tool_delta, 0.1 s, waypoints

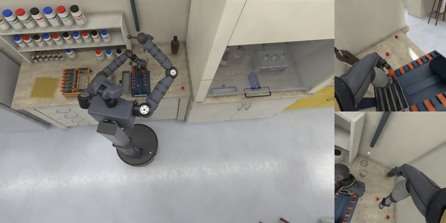R -176 1211 1029, 0 100 0, 18 0 98, 96, tips 15 -12 123, 21 106 124, 4 106 125, -13 107 122, -28 104 102. L -236 1532 999, 3 97 -24, -100 1 -5, 8, tips 16 -30 124, 15 -62 126, 7 -45 64, -10 -42 57, -22 -41 52. Base. Camera 1690, -1 93 36, 100 1 0

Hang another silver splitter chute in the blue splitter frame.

R500500500 L500501499500500500492t500499500i500503499m500500500r500501501l500500500
